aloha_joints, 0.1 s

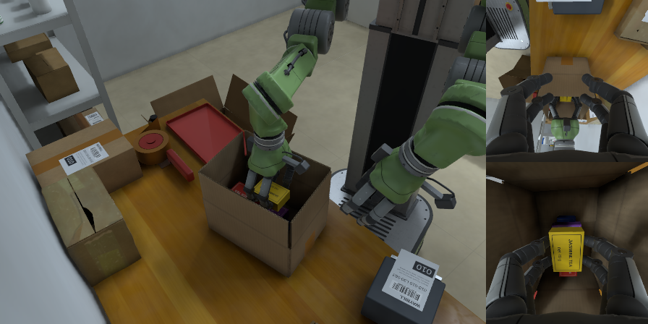R joints -16 18 57 24 43 -125 60, 590 -48 893, -1 -1 -100, 100 0 -1, 44, tips 19 -30 146, 18 30 146, -18 30 146, -18 -30 146. L joints 7 18 50 51 103 -164 -98, 587 154 990, 1 -43 -91, 100 3 0, 44, tips 19 30 147, 18 -30 146, -18 -30 147, -18 31 146. Torso joints 711. Base. Camera 1056 298 1536, -54 -49 -69, -62 78 -7
[0.124, 0.308, 0.866, 0.896, 1.793, -2.860, -1.705, 0.35, 0.019, 0.030, 0.147, 0.018, -0.030, 0.146, -0.018, -0.030, 0.147, -0.018, 0.031, 0.146, -0.288, 0.314, 1.001, 0.426, 0.758, -2.177, 1.047, 0.35, 0.019, -0.030, 0.146, 0.018, 0.030, 0.146, -0.018, 0.030, 0.146, -0.018, -0.030, 0.146, 0.711, 0.000, 0.000, 0.000]

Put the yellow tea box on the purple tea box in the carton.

[0.125, 0.307, 0.866, 0.896, 1.794, -2.860, -1.705, 0.35, 0.019, 0.030, 0.147, 0.018, -0.030, 0.146, -0.018, -0.030, 0.147, -0.018, 0.031, 0.146, -0.290, 0.313, 0.884, 0.458, 0.676, -2.035, 0.966, 0.23, 0.019, -0.018, 0.143, 0.018, 0.011, 0.141, -0.018, 0.012, 0.141, -0.018, -0.012, 0.141, 0.711, 0.000, 0.000, 0.000]
